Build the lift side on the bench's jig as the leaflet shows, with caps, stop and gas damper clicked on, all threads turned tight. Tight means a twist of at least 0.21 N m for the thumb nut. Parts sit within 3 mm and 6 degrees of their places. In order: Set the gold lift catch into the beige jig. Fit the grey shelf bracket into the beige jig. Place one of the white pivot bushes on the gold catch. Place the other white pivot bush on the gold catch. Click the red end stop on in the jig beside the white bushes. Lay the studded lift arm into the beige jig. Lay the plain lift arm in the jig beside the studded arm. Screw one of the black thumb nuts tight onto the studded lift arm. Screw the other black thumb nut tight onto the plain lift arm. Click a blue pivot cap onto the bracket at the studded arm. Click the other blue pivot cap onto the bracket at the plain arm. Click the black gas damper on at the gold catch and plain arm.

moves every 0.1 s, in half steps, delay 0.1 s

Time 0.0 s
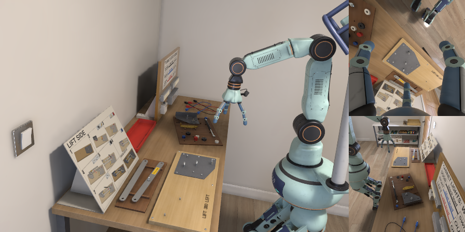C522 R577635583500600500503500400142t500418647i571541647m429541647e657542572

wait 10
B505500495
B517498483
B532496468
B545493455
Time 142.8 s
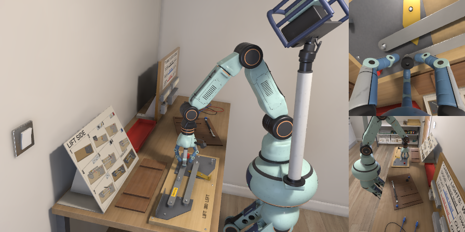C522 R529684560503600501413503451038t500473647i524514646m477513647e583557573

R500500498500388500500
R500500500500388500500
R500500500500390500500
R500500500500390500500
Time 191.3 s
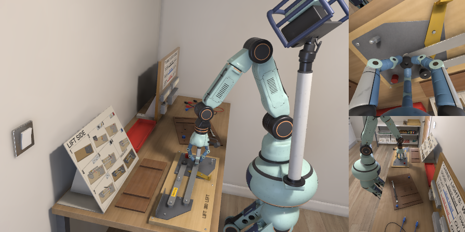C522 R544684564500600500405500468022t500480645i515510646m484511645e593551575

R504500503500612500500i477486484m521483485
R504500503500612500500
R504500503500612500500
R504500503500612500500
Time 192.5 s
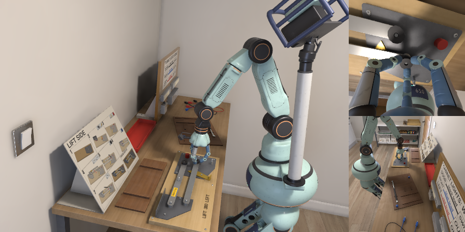C522 R544684565500600500549500587022t500480645i515510645m484510645e593551576

R502500500500604500500t500514493i483489489m517488489
R500500500500562500500t500505498i494496497m506496497
R500500500500510500500t500499500i501501500m499501500
R500500500500454498500t500497500i502502500m497501500
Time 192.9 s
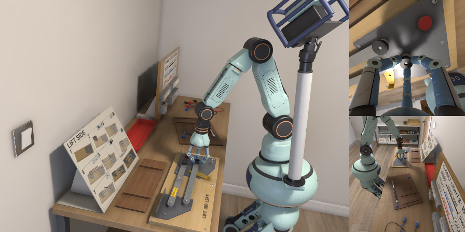C522 R544684565500600500593500537023t500479646i515510645m483511646e593551576

R500502500500410498500t500496500i504502500m496502500
R500502498500390500500t500497500
R500500498500388500500
R500498500500388500500i503501500m498501500
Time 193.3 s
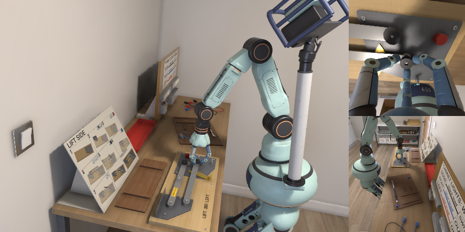C522 R544685565500600500560500580031t500475646i519512646m480512646e593551576

R500500502500390500500t500499500i503502500
R500500502500390500500t500498501i503501501m498501501
R500500500500388500500i503501501
R500500500500390498500
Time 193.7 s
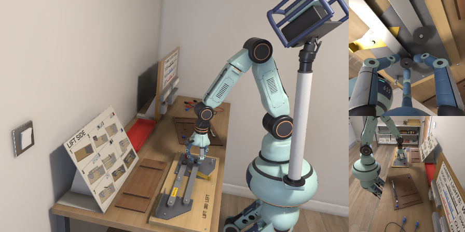C522 R544684565500600500472500596036t500473646i522513646m477513646e593551575

R500500500500388498500m499500500
R500500500500388500500
R500500500498390500500
R500500500500390500500
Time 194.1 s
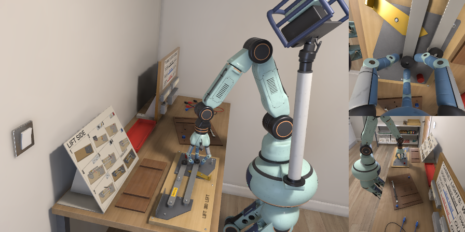C522 R544684565500600501410500543038t500473647i523514646m476514647e593551575

R500500500500388500500
R500500498500388498500
R500500500500390498500
R500500500500390500500
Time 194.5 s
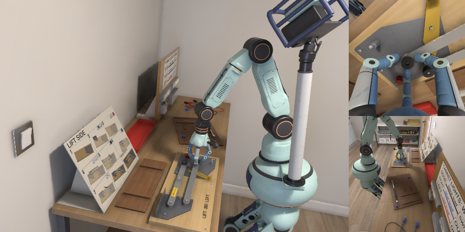C522 R544684565500600500407500462039t500473647i524514646m476514647e593551575

R500500500500388500500
R500500500500390500500
R500500500500390500500
R500500500500388500500
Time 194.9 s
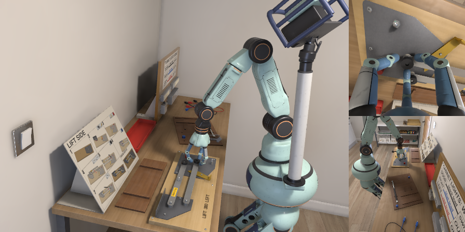C522 R544684565500600500465500406039t500473647i524514646m476514647e593551575

R500500500500388500500
R500500500500388500500
R500500500500388500500
R500500500500390500500
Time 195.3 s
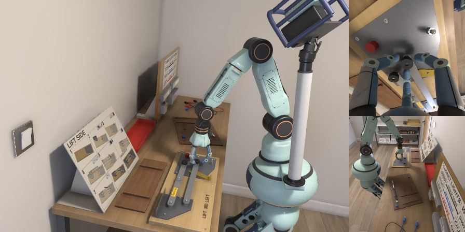C522 R544684565500600500547500411039t500473647i524514646m476514647e593551576

R500500500500390500500t500506500i496498500m504498500
R500500500500388500500
R500500500500396500500t500506500i496498500m504498500
R500500500500434500500t500505500i496497500m504497500
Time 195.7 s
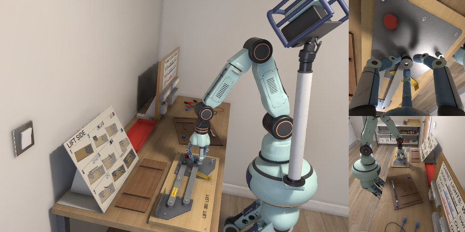C522 R544684565500600499597500474031t500478647i521512647m479512647e593551576

Rt500501500i496497500m504497500
Rt500506497i495497497m505497497
Rt500513493i487492492m514492492
Rt500514493i486492492m515492491
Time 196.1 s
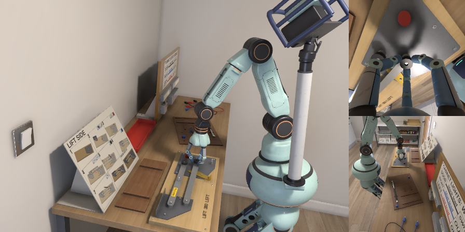C522 R544684565500600499600500493025t500479647i517510646m482510646e593551576

Rt500515493i484491492m517490491
R502498500500524500500t500518491i480489488m521487487
R502498500500568500500t500519490i479489487m522487486
R500498500500600500500t500520489i478489486m523486485
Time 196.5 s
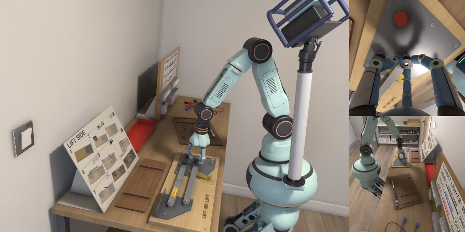C522 R544685565500600499598500479022t500481646i516508645m483510645e593551576

R500498500500612500500
R500498500500612500500t500520490m523485485
R500498500500614500500
R500498500500612500500
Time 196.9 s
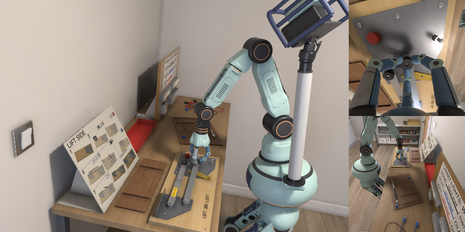C522 R544685565500600500551500414022t500482645i516508645m483511645e593551576

R500498500500612500500
R500498500500612500500t500519490i477490486m522483484
R500498500500614500500
R500498500500614500500
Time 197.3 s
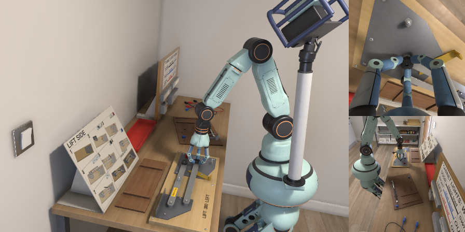C522 R544685564500600500471500404022t500482645i516509645m483511645e593551576

R500498502500612500500
R500498502500612500500
R500498502500614500500
R499498504500612500500
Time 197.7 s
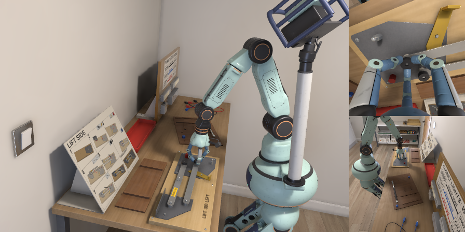C522 R544685564500600500414500449022t500482645i516509645m483511645e593551575

R499498504500612500500
R499498504500612500500
R501498504500612500500
R501496504500612500500
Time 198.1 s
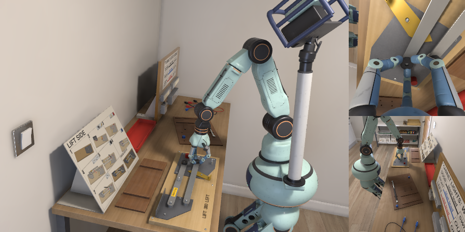C522 R544685564500600500404500529022t500482646i517509645m483511645e593551575

R501496504500612500500i476491486m521483485
R501498504500614500500
R504498503500612500500
R504496503500612500500
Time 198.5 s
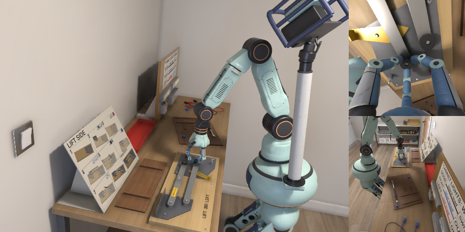C522 R544685564500600500468500595022t500481646i516509645m483510645e593551575

R504496503500612500500
R504498503500612500500
R504496503500612500500
R504496501500612498500
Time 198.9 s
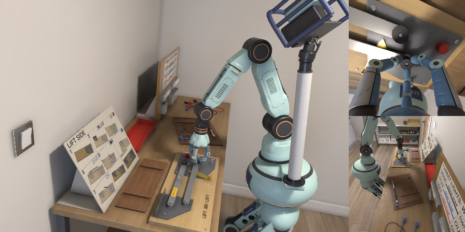C522 R543685565500600499548501587022t500481646i516509645m483510645e593551576

R504496501500612498500
R504496501500586500500t500510496i487495494m512491494
Rt500499500i500499500m501500500
R502496498500482500500t500498500i502501500m498501500
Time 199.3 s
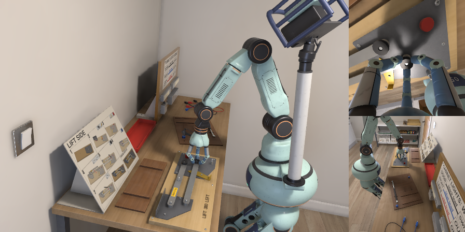C522 R544685565500600499593500537023t500481646i516509645m482510646e593551576

R502498498500432498500t500497500i503502500m497502500
R502500500500404500500t500495500i504503500m495503500
R500500500500396500500t500495499i505503500
R500500500500398500500t500496500i504503501
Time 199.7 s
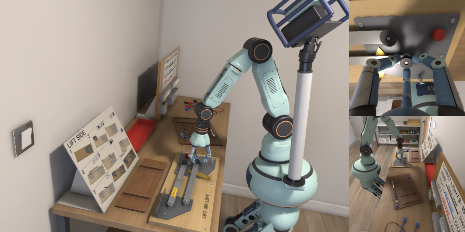C522 R544685565500600499570500572030t500476647i519511646m479512646e593551576

R500500500500396500500
R500500500500396500500
R500500500500396500500
R500500500500396500500
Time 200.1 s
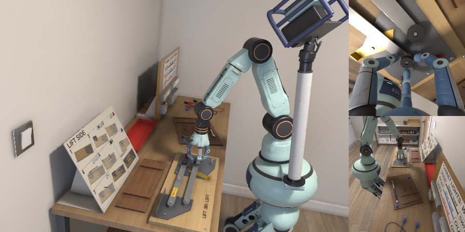C522 R544684565500600500490500600038t500472647i523513646m477513646e593551576

R500500500500396500500
R500500500500394500500
R500500500500396500500
R500500500500396500500
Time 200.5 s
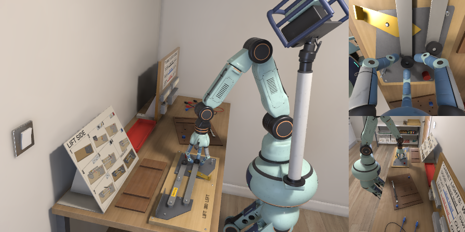C522 R544684565500600500422500563038t500472647i523513646m477513646e593551575

R500500500500396498500
R500500500500396498500
R500500500500396500500
R500500500500398500500
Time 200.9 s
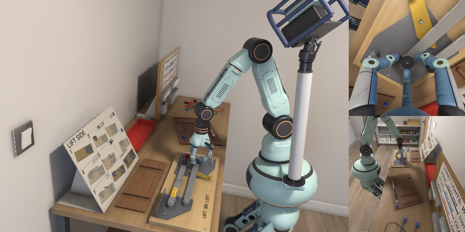C522 R544684565500600500400500491038t500472647i523513646m477513646e593551575

R500500500500396500500
R500500500500396500500
R500500502500394500500
R500500500500396500500
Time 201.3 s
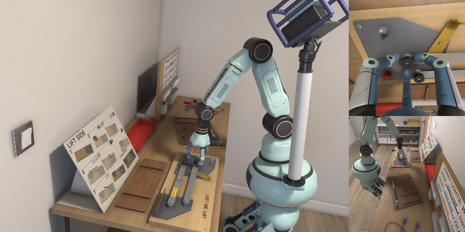C522 R544684565500600500436500423038t500472647i523513646m477513646e593551575

R500500500500396500500
R500500500500396500500
R500500500500396500500
R500500500500396500500
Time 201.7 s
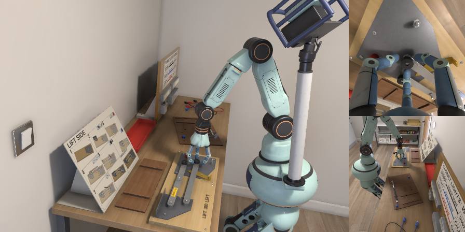C522 R544685565499600500508500400038t500472647i523513646m477513646e593551576

R500500500500396500500
R500500500502396500500t500505500i496498500m503498500
R500500500502396500500
R500500500500418500500t500505500i496498500m503498500
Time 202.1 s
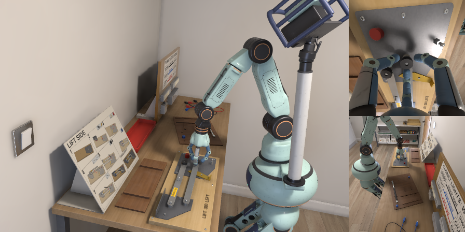C522 R544685565500600500576500435035t500475647i522513647m478513646e593551576

R500500500500460500500t500505500i496497500m504498500
Rt500504500i496498500
Rt500503500i497498500m504498500
Rt500504498i495497498m504498498
R500500500500520500500t500512494i485492492m514492493
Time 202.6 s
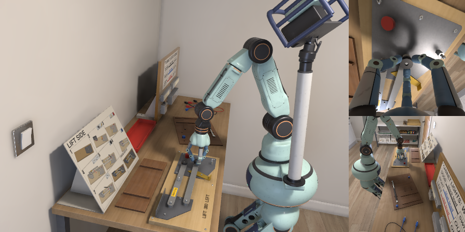C522 R544684565500600500591500458026t500479647i518510647m481511647e593551576

R500500500500558500500t500519490i477487485m522487486
R500500500500584500500t500519490m522487486
R500498500500590500500t500520490i475487484m524485485
R500498500500592500500t500521489i473486483m525484483
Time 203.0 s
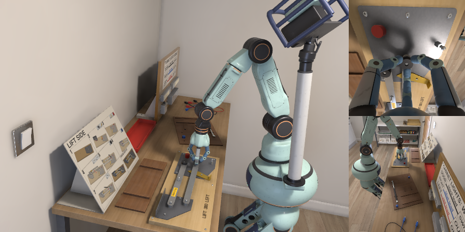C522 R544685565500600500570500428022t500481646i516508646m483511645e593551576

R500498500500594500500t500522488i472486481m526483481
R500498500500592500500m526483482
R500498500500590500500t500521489i473487482
R498498500500592500500t500520489m525483482
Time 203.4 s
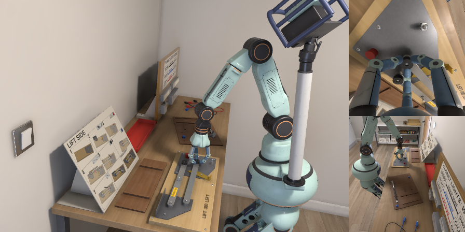C522 R544685565500600500509500400022t500482645i516508646m483511645e593551575

R498498500500594500500
R498498502500594502500
R500498502500592502500
R500498502500592500500i473488482m524482483
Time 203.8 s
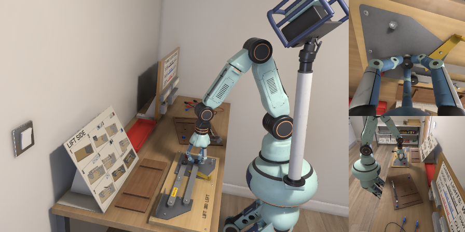C522 R544685564500600500443500418022t500482645i516509646m483511645e593551575

R500498502500592500500
R499496504500592500500
R499496504500592500500
R499498504500592500500
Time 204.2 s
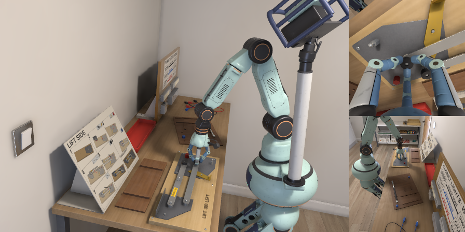C522 R544685564500600500404500473022t500482645i516509646m483511645e593551575

R499498504500592500500
R501496504500592500500
R501496504500592500500
R501498504500592500500
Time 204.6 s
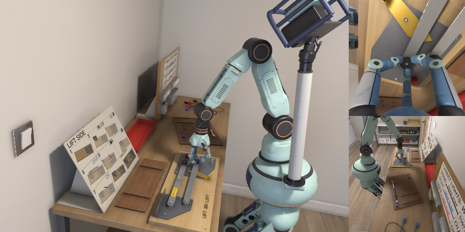C522 R544685564500600500408500540022t500482646i516509646m483511645e593551575

R503496505500592500500
R503496505500592500500
R503498505502592500500
R504496503502592500500i472489482
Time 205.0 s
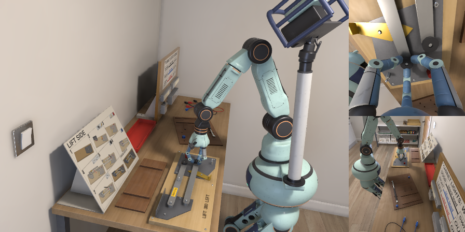C522 R544685564500600500455500589022t500482646i516509646m483510645e593551575

R504496503500592500500
R504496503500592500500t500521489m525482482
R504496503500594500500
R504496501500592500500
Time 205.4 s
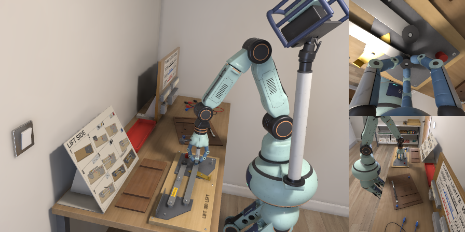C522 R543685564500600500513500599022t500481646i516508646m483510645e592551575

R504496501500592500500
R504496501500594500500
R504496501500594500500i470492482m523480483
R504496503498574500500
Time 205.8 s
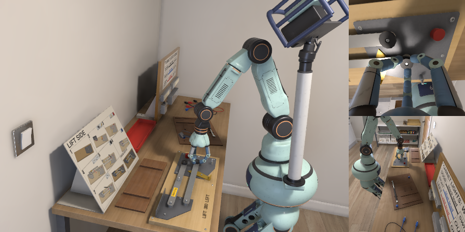C522 R544685565500600499578500562022t500481646i518507646m485512645e593551576

R502496502498536498500t500520489i469494482m519477483
R500500500500498500500i470495483m517476484
hold
hold
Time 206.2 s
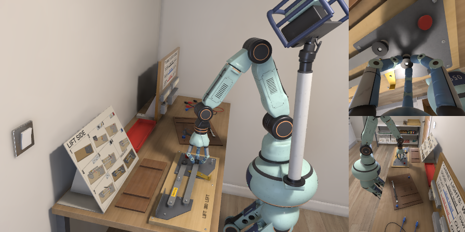C522 R544685565500600499593501537022t500481646i517508646m486513645e593551576

Ri472491483m517476484
hold
Rt500519491i476489486m518479485
Rt500509496i488496495m507489495
Rt500499500i500501500m499500500
Rt500498500i502502500m498501500
R500500500t500496500i503503500m496502500
Rt500494500i506504500m493501500
